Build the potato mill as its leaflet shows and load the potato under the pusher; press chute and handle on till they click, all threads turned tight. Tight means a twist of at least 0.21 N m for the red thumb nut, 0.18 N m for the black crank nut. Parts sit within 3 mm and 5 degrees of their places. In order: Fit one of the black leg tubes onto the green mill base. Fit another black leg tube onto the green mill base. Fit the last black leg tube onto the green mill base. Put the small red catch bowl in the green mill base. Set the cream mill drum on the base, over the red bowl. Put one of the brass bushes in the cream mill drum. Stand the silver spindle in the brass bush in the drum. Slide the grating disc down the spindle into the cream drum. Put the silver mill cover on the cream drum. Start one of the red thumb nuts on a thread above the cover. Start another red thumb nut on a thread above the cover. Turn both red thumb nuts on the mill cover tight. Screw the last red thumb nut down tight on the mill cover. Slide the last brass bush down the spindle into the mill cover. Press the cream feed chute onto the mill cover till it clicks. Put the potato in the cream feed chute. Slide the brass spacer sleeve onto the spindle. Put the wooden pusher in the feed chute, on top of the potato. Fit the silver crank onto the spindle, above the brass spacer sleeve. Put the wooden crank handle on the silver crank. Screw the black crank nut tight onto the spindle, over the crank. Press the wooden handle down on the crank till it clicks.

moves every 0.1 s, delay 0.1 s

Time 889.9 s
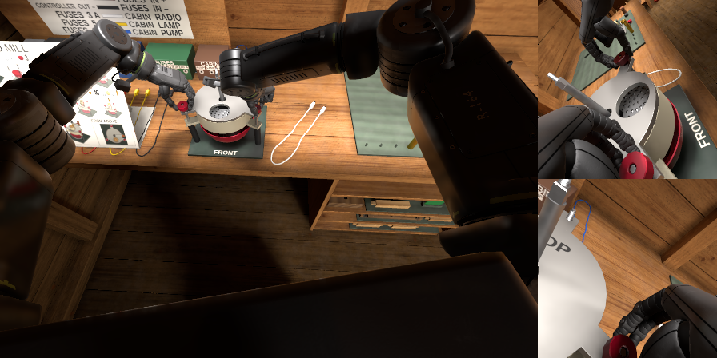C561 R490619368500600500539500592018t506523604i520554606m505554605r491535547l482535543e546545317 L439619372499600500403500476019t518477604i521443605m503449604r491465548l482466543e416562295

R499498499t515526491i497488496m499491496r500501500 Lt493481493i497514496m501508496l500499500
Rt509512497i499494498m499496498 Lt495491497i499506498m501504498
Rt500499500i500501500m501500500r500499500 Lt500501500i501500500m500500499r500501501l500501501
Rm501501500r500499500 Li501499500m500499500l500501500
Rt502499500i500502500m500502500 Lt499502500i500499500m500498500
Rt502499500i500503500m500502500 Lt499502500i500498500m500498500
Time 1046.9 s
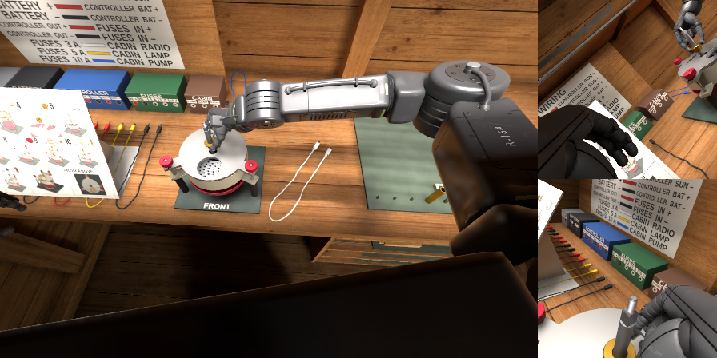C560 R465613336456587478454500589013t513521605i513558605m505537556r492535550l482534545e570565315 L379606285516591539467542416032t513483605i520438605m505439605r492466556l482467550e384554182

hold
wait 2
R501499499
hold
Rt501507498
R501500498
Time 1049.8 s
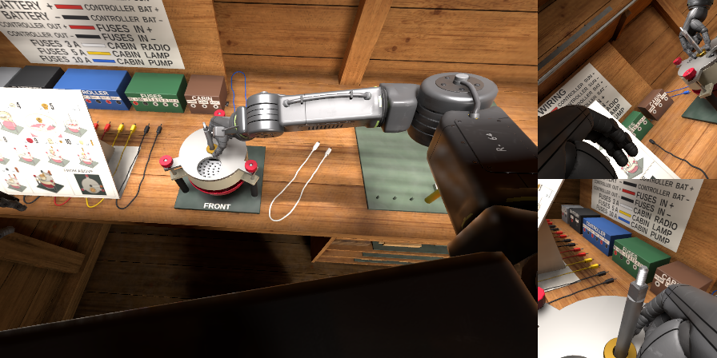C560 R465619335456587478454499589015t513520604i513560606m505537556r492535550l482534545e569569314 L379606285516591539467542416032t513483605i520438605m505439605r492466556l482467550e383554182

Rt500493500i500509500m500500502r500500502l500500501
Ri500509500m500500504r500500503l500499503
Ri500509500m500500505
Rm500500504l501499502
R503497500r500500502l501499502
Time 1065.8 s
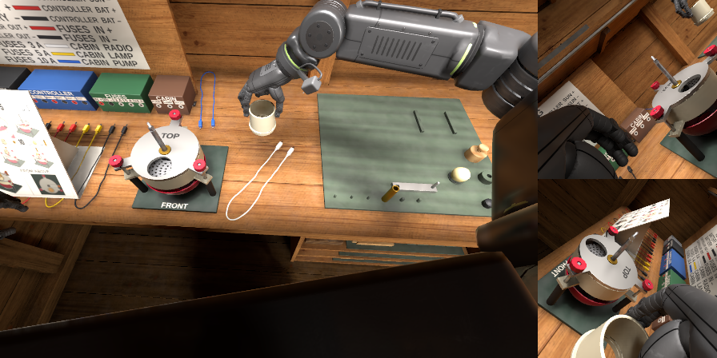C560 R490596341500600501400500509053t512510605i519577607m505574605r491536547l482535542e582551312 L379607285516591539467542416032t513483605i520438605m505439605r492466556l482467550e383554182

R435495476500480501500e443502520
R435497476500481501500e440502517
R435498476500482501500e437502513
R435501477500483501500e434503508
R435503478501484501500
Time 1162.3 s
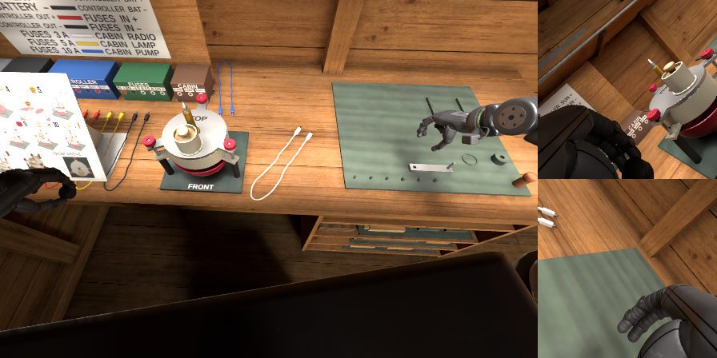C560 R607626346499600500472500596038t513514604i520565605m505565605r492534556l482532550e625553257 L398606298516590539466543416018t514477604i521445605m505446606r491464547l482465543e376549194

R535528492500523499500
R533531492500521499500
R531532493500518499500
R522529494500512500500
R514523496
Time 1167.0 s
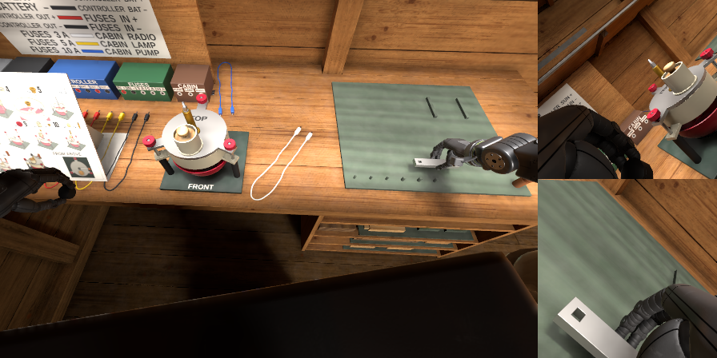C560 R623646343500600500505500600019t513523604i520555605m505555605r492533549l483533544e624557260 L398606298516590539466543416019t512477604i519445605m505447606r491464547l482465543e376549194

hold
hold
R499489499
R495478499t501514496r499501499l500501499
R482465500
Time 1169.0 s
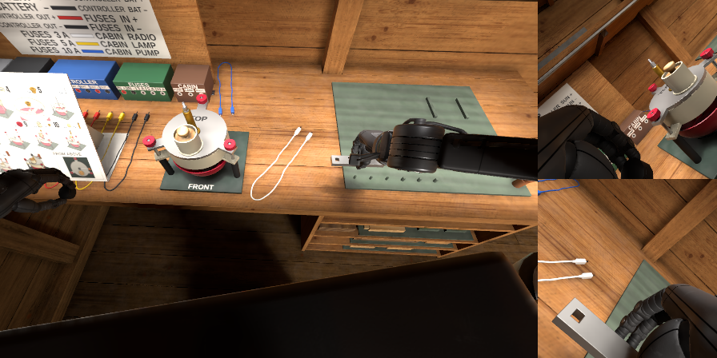C560 R550618326500600502504498600019t513523604i520555605m505555605r491535547l482535543e620558272 L398606298516591539466543416019t512477604i519445605m505447606r491464547l482465543e376549194

R433480504500499500500e443463576 Lt501487497e501499500
R434478507e435449570
R435477510e428444559
R435476513e424445546
R435476515e422445534
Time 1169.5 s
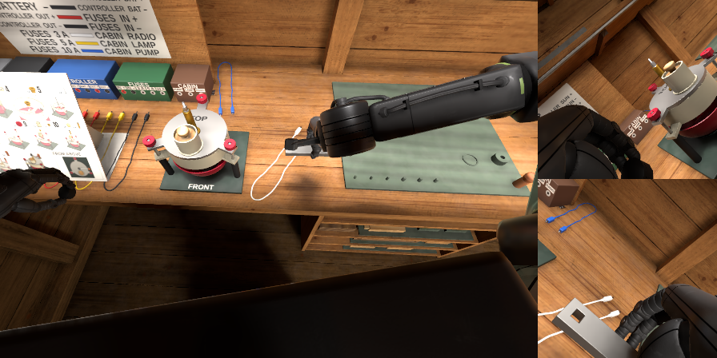C560 R519609329500600501503499600019t513523604i520555605m505555605r491535547l482535543e591541306 L398606298516591539466542416019t512477605i519445605m505447606r491464547l482465543e377549193

R436476517e422444521
R436476518e422446510
R436476520e426456503
R436475521501499501500e434473501
R437476522e442488501
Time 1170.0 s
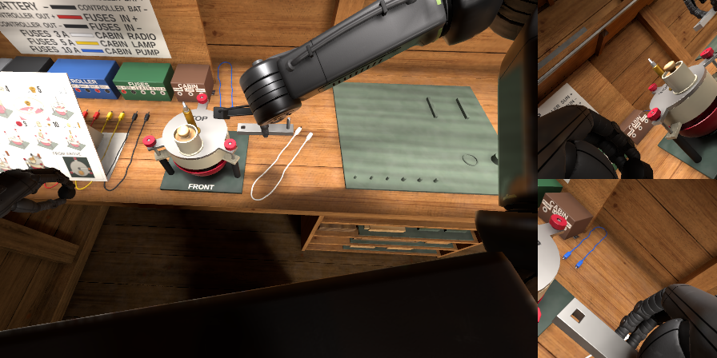C560 R492599338500600501503499600019t513523604i520555605m505555605r491535547l482535543e559521312 L398606298516590539466543416018t512477605i519445605m505447606r491464547l482465543e377549193

R437476523e446497500
R438477523
R442479522
R450482520
R468493514
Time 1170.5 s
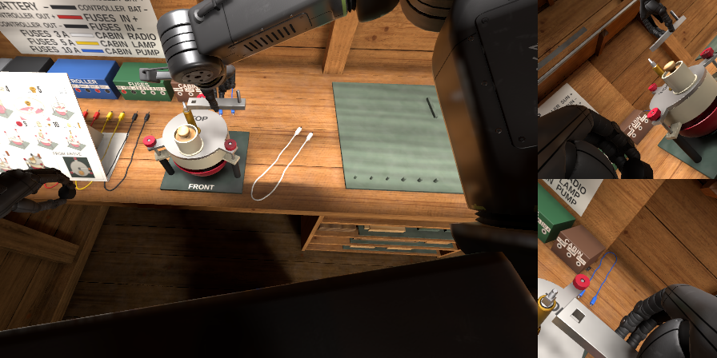C560 R467590348500600502503498600019t513523604i520555605m505555605r491535547l482535543e538522311 L398606298516591539466543416018t512477605i519445605m505447606r491464547l482465543e377549193

R486504507
R499508502
hold
hold
hold
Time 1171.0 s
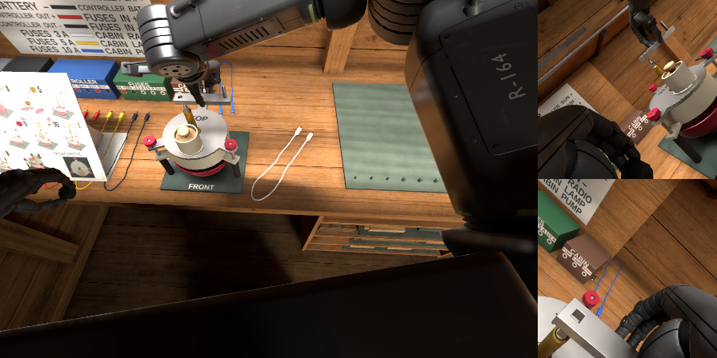C560 R463592350499600502503498600019t513523604i520555605m505555605r491535547l482535543e534524311 L398606298516590539466543416018t512477605i519445605m505447606r491464547l482465543e377549193

hold
hold
hold
hold
R503499499
hold
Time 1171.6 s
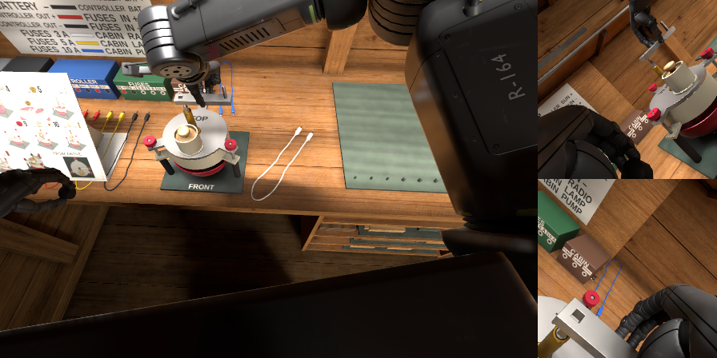C560 R463592350499600502503498600019t513523604i520555605m505555605r491535547l482535543e534525312 L398606298516590539466543416018t512477605i519445605m505447606r491464547l482465543e377549193

hold
hold
R502502500
R502505500499501501500
R501508500
R501509500
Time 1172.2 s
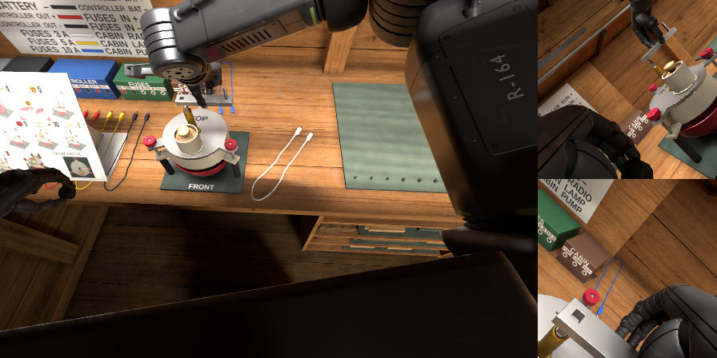C560 R463594350499600501503499600019t513523604i520555605m505555605r491535547l482535543e535526312 L398606298516590539466543416018t512477605i519445605m505447606r491464547l482465543e377549193

R501507499500501500500
Lt502487496
hold
hold
hold
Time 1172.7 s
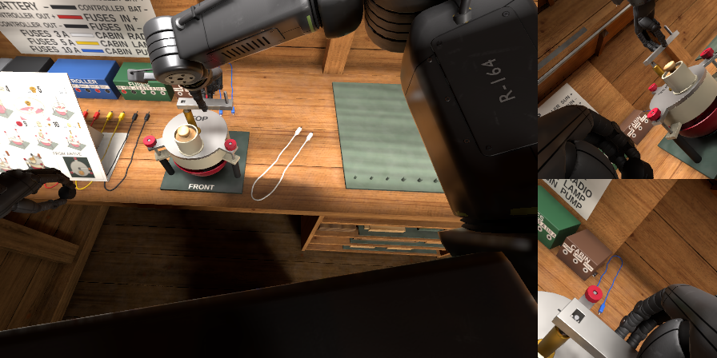C560 R463596350499600501504499600019t513523604i520555605m505555605r491535547l482535543e534527312 L398606298516590539466543416018t513477604i519445605m505447606r491464547l482465543e377549193

R501499499500499500500
hold
R501500499
R502502499
R502505499e496502500
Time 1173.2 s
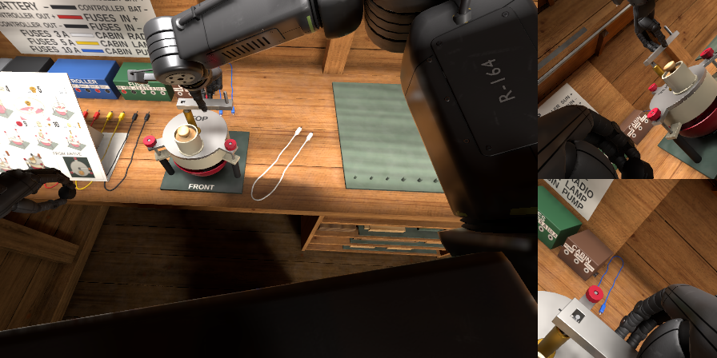C560 R463596350499600501503499600019t513523604i520555605m505555605r491535547l482535543e534527312 L398606298516590539466543416018t514477604i519445605m505447606r491464547l482465543e377549193

Re496500499
hold
hold
Lt500488497
hold
hold
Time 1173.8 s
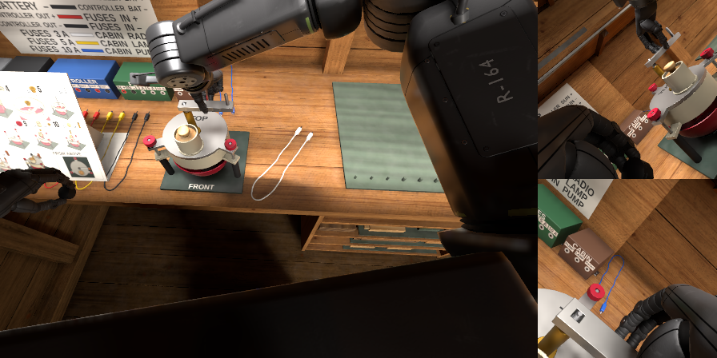C560 R463597350499600501503499600019t513523604i520555605m505555605r491535547l482535543e534527312 L398606298516590539466543416018t513477604i519445605m505447606r491464547l482465543e377549193

R501503499
R501505499
R502505499499500500500
hold
hold
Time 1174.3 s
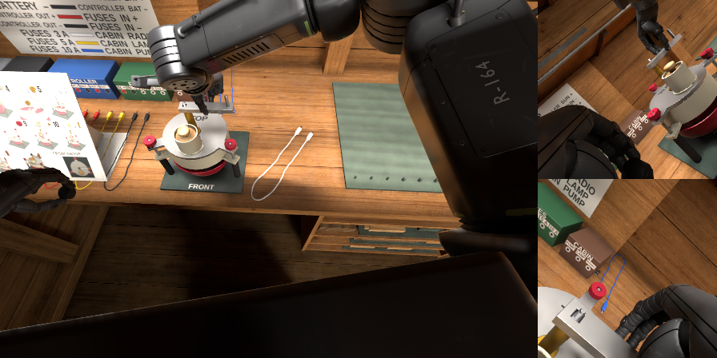C560 R463599350499600501503499600019t513523604i520555605m505555605r491535547l482535543e533527312 L398606298516590539466543416019t513477604i519445605m505447606r491464547l482465543e377549193

hold
Rt501510497i499494498m501496498r500501500
Rt500504499i500498499m500498499
R501499499t500499500i500501500m500501500r500499500
Rt500499500i500502500m499501500r500499500
Rt500498500i500502500m500502500
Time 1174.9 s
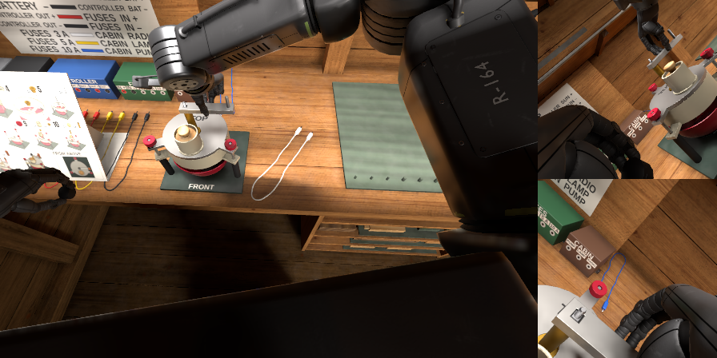C560 R463599350499600500503500600022t512521605i520556605m505556605r491535547l482535543e534528313 L398606298516590539466543416019t513477604i519445605m505447606r491464547l482465543e377549193

Rt500498500i500502500m500503500
Rt500495500i500506500m500506500r500500501l500500501
Rt500494500i500507500m500507500r500500503l500499503
Rr500499503l500498505
Rr500499506l500499503
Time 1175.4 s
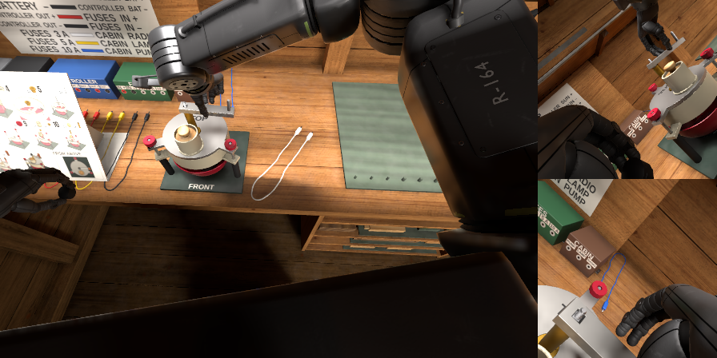C560 R463599350499600500503500600034t512516604i520563605m505563605r492535549l482534544e534528313 L398606298516590539466543416019t513477604i519445605m505447606r491464547l482465543e377549193

hold
Rl501500501 Lt499487497
R501498499r500500502
R501492499l500500501
R501485499r500500501l500500501
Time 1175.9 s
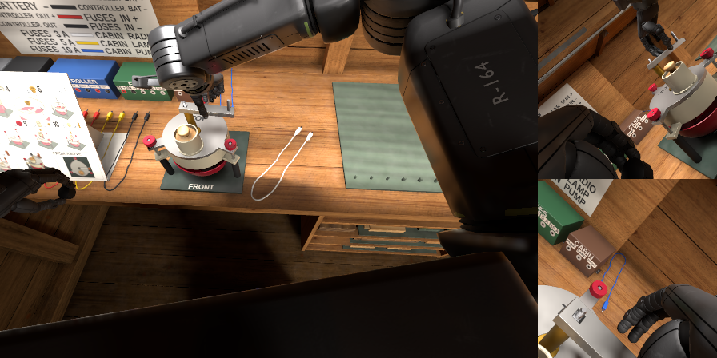C560 R463599350499600500503500600037t512514604i520564605m505565605r492534554l482533547e534528313 L398606298516590539466543416019t512477605i519445605m505447606r491464547l482465543e377549193

R502475499l500500501
R502470499l500500501
R502471499l500500501
R501477499l500500501
R501486499
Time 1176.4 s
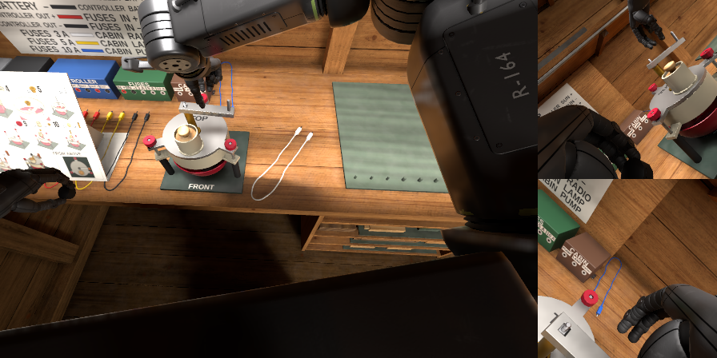C560 R463589350499600500503500600038t512514604i520564605m505565605r492534555l482533549e535523311 L398606298516590539466543416018t512477605i519445605m505447606r491464547l482465543e377549193

hold
hold
hold
hold
R510494498t500497500i500503500m500503500
R520490498e517490499 Lt502487496
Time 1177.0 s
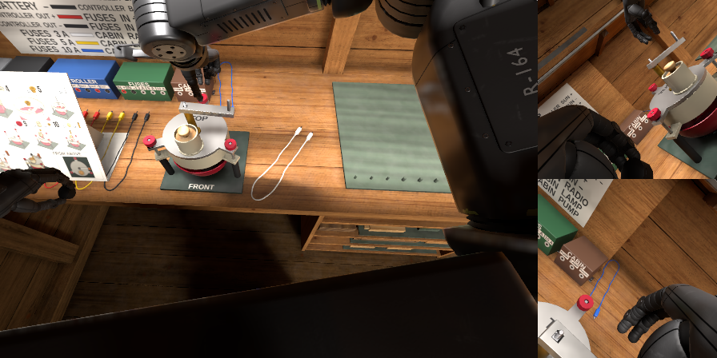C560 R463586350499600500503500600038t512514604i520564605m505565605r492534555l482533549e536522311 L398606298516590539466543416018t512477605i519445605m505447606r491464547l482465543e377549193

R539490497500501500500e534486499
R555493497500502500500e546484497
R567498498500503500500e552479492
R571502499500504500500e554481489
R573505501499505500500e555489489
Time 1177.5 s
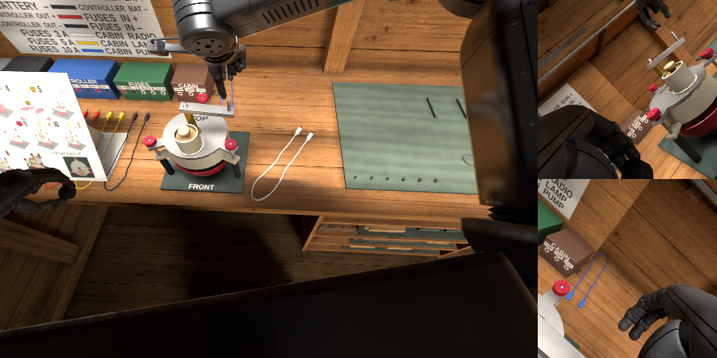C560 R482584350499600501505499600043t512512604i520567605m505568605r492534555l482533549e555515309 L398606298516590539466543416018t513477604i519445605m505447606r491464547l482465543e377549193

R572506502499505499500e557497489
R573508503499505499500e560507489
R573509503499506499500
R573510504500507500500
R572510504500507500500
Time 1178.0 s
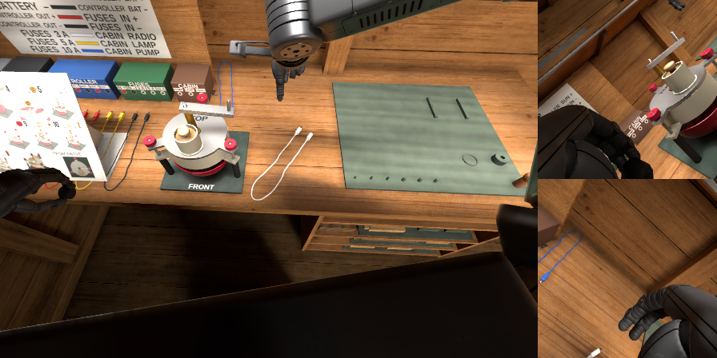C560 R511587351499600501513499599043t512512604i520567605m505568605r492534555l482533549e580517303 L398606298516590539466543416018t513477604i519445605m505447606r491464547l482465543e377549193

R572510503500507499500e553515477
R571511503499507499500
R571512502499507499500
R571513501500507500500e551535469 Lt500488497
R572513500500507499500e549539466
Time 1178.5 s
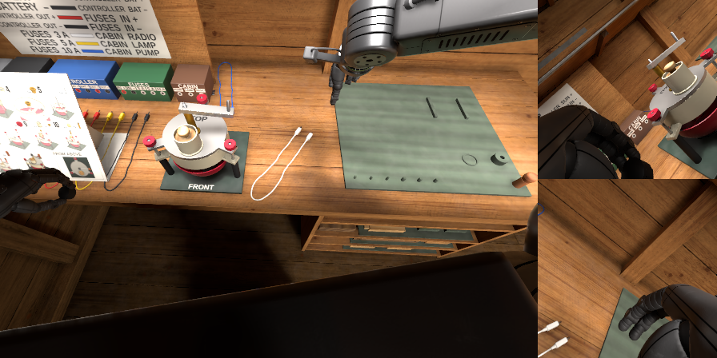C560 R541592353499600500522500597043t512512604i520567605m505568605r492534555l482533549e602525292 L398606298516590539466543416018t513477604i519445605m505447606r491464547l482465543e377549193

R572513499500508499500e545542463
R572514498500508499500e539539461
R570514496500508500500e534539459
R570514494500508499500
R570515493500508499500
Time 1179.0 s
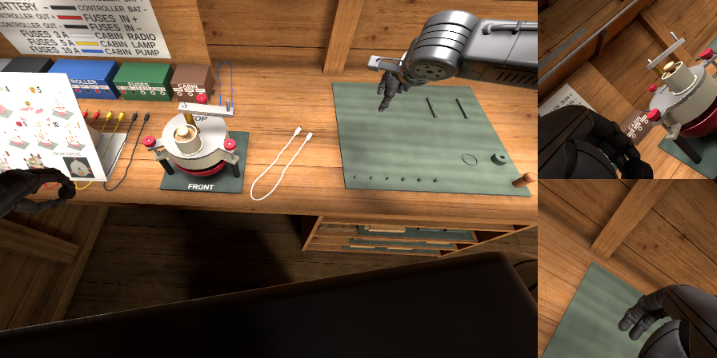C560 R567597353499600500532500595043t512512604i520567605m505568605r492534555l482533549e616539279 L398606298516590539466543416019t513477604i519445605m505447606r491464547l482465543e376549193

R570515491500508499500
R570516489500508500500
R569516487500508499500
R569516486500508499500
R568516485500508499500
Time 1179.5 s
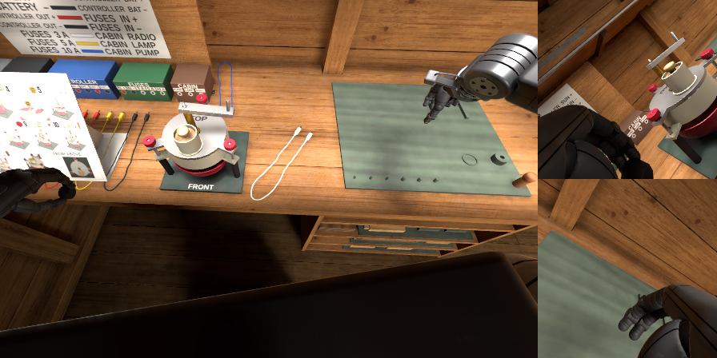C560 R596603349499600500542500591043t512512604i520567605m505568605r492534555l482533549e624551262 L398606298516590539466543416019t513477604i519445605m505447606r491464547l482465543e376549194

R568517484500508500500
R567517482500507499500
R567518482500507499500
R567518481500507499500
R566519481501507499500e500510481
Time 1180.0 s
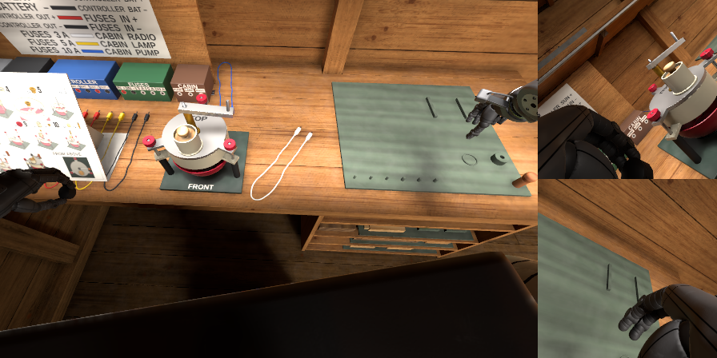C560 R625611343499600500552501586043t512512604i520567605m505568605r492534555l482533549e626558249 L398606298516590539466543416019t513477604i519445605m505447606r491464547l482465543e376549194

R566519481501506499500e500508487
R566520482501506499500e500506494
R566522483500505499500
R565524484500505500500
R565525486500505500500e500486520
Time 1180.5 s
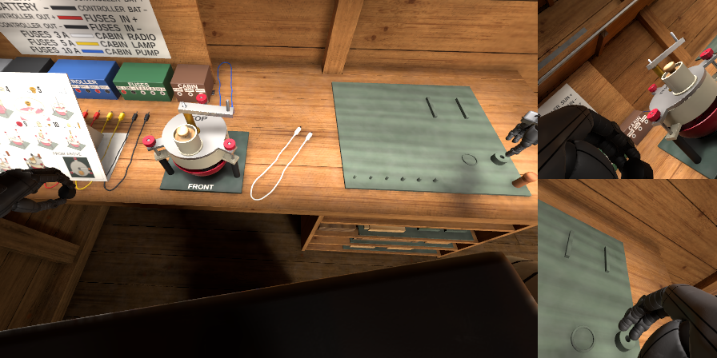C560 R653619336499600500559500581043t512512604i520567605m505568605r492534555l482533549e626560244 L398606298516590539466543416019t513477604i519445605m505447606r491464547l482465543e376549194

R563526487e499485532
R557526490500503499500e496487541
R549525493e492495548
R537522497501502497500e489503544
R525517500e490509534
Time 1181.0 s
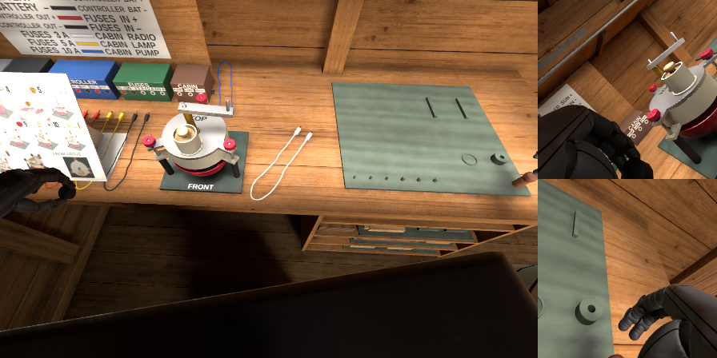C560 R679632330497600499562502578043t512512604i520567605m505568605r492534555l482533549e624556260 L398606298516590539466543416019t513477604i519445605m505447606r491464547l482465543e376549194

R513512501
hold
R501503500
hold
hold
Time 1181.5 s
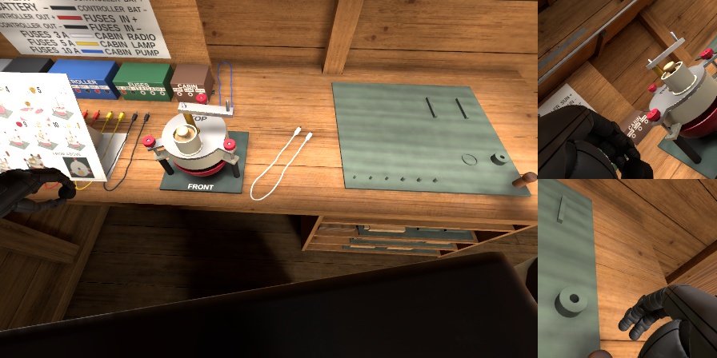C560 R684636330500600500563500577043t512512604i520567605m505568605r492534555l482533549e623558265 L398606298516591539466543416019t513477604i519445605m505447606r491464547l482465543e376549194

hold
R499504497
R498509496
R498514496
R498517497
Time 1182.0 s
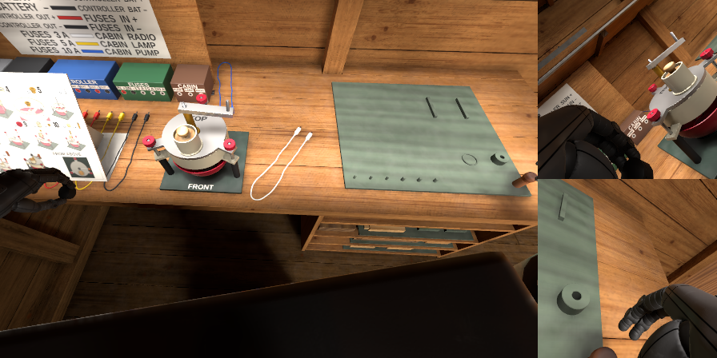C560 R684639329500600500563500577043t512512604i520567605m505568605r492534555l482533549e622559266 L398606298516590539466543416019t513477604i519445605m505447606r491464547l482465543e376549194

R499517498
R499514499
R500509499
hold
hold
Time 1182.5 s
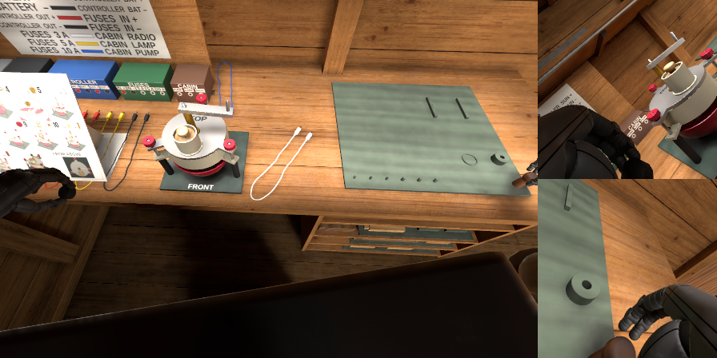C560 R683644329500600500563500577043t512512604i520567605m505568605r492534555l482533549e621563268 L398606298516591539466543416019t513477604i519445605m505447606r491464547l482465543e376549194

Rt500504500i500497500m500498500
Rt500506500i500495500m500495500
Ri500495500
Rt500505500i500495500m500495500
Rt500504500i500495500m500495500
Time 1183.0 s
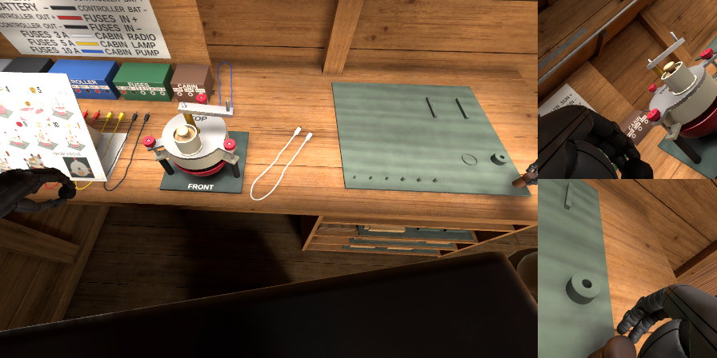C560 R683644329500600500563500577032t512517604i520562605m505563605r492534555l482533549e621563269 L398606298516591539466543416019t513477604i519445605m505447606r491464547l482465543e376549194

Rt500504500i500495500
Rt500504500i500495500m500496500
Rt500501500i500495500m500496500
Rt500499500i499500500m500495500
Rt501504499i499498499m500500499
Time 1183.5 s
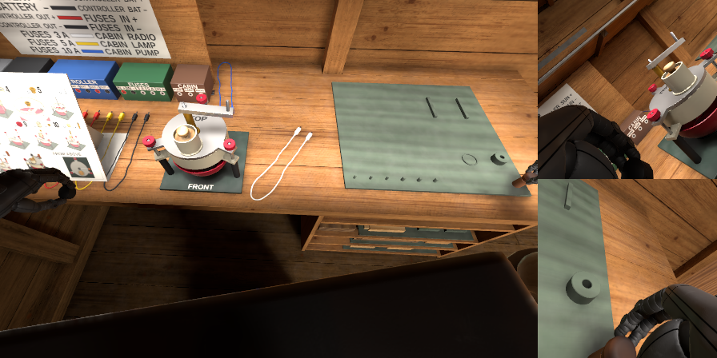C560 R683644329500600500563500577026t512518605i520557606m505557605r492534555l482533549e621563269 L398606298516591539466543416019t513477604i519445605m505447606r491464547l482465543e376549194

Rt501510498i499497499m500499499r500500499l501500499
Rm500500499r500500497l501500498
R500498499t500507499m500498500
R500493499i500496499l500500498
R500487499i500495499m500497499r500500498l500500498e505494490
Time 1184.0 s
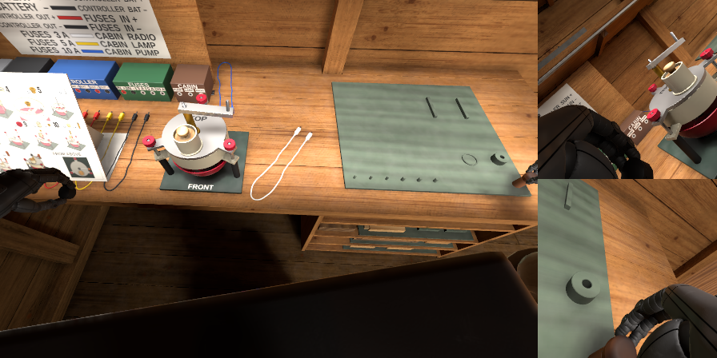C560 R683644329500600500563500577024t512521604i520558605m505558605r492534553l482533547e621563269 L398606298516591539466543416019t513477604i519445605m505447606r491464547l482465543e376549194

R499480499t501507499r500500498
R500475499r500500498l500501498
R500476499r500501498
R500480498t501508498
Rl500501499
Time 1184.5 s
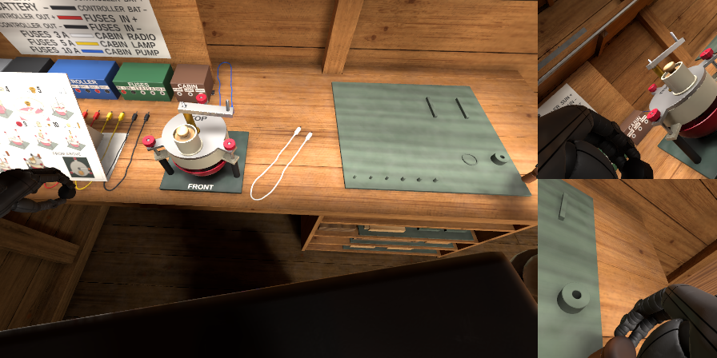C560 R683636329500600500563500577024t512521605i520557605m505557605r492534550l482534545e623559264 L398606298516590539466543416019t513477604i519445605m505447606r491464547l482465543e376549194

R499494499r500501499
hold
Rm500497499r500501499l500500499
Ri499495499r500501499
Rt501508498
Rr500501499
hold
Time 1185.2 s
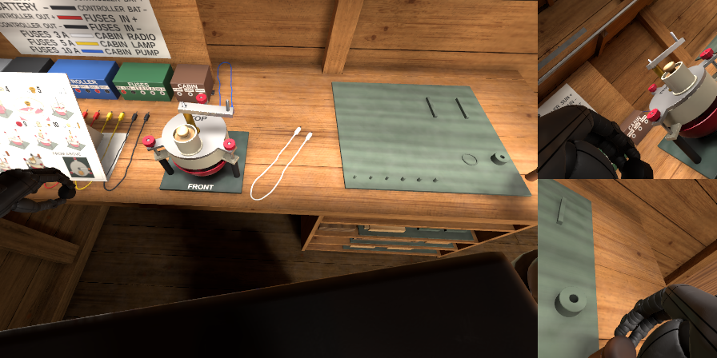C560 R683634329500600500563500577024t512521604i520557606m505558605r492536548l482535543e624558262 L398606298516591539466543416019t513477604i519445605m505447606r491464547l482465543e376549194

R498498499
hold
hold
R498499499
hold
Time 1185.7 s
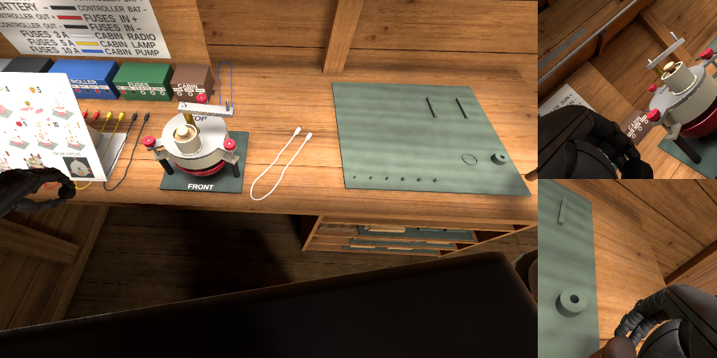C560 R683634329500600500563500577024t512521604i520557606m505558605r492536548l482535543e624557261 L398606298516591539466543416019t513477604i519445605m505447606r491464547l482465543e376549194

hold
hold
R494492500
R485485500
R469477502500497500500
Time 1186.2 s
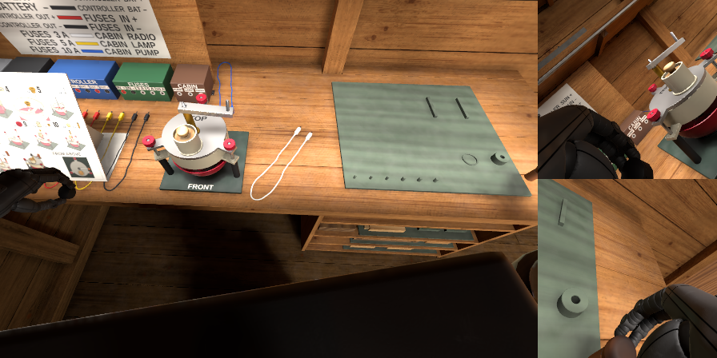C560 R682633329500600500563500577024t512521604i520557606m505558605r492536548l482535543e624557260 L398606298516591539466542416019t513477604i519445605m505447606r491464547l482465543e376549194

R454472503500494500500
R443470505500491500500
R437471506500489500500
R434474506500487501500
R433476506500486501500e502496477
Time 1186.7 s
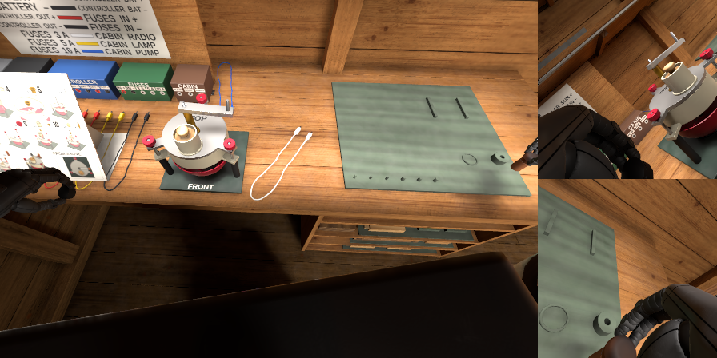C560 R662622332501600500555500583024t512521604i520557606m505558605r492536548l482535543e627552247 L398606298516590539466543416019t513477604i519445605m505447606r491464547l482465543e376549194

R432478505500485501500e500499482
R432479505500484501500
R432480505500482501500
R431481506500481502500
R431482506499480502500
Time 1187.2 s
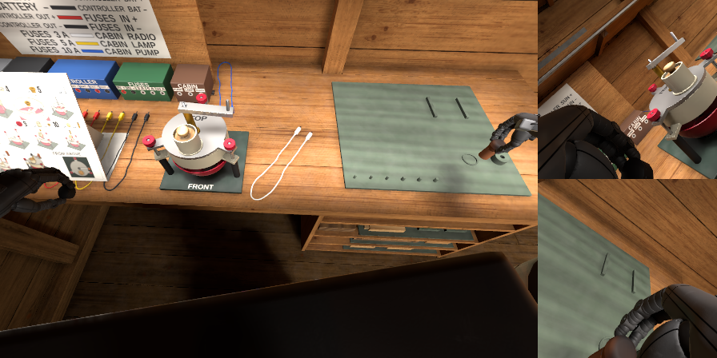C560 R631612335501600501533499594024t512521604i520557606m505558605r492536548l482535543e627550239 L398606298516590539466543416018t513477604i519445605m505447606r491464547l482465543e376549194

R431483506499480502500
R431483505499480501500
R430483505500479501500
R430483505500478501500
R431483506500478501500
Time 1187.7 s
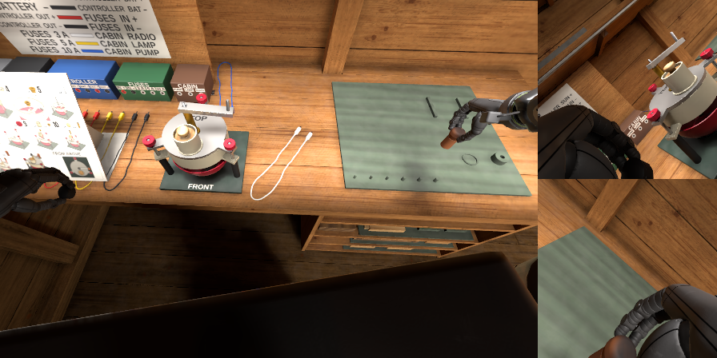C560 R606606337500600500508500600024t512521604i520557606m505558605r492536548l482535543e627550242 L398606298516591539466543416018t513477604i519445605m505447606r491464547l482465543e376549194

R431484506499478501500
R431485506499478501500
R431485505499478502500
R431484505500478502500
R431484505500479501500
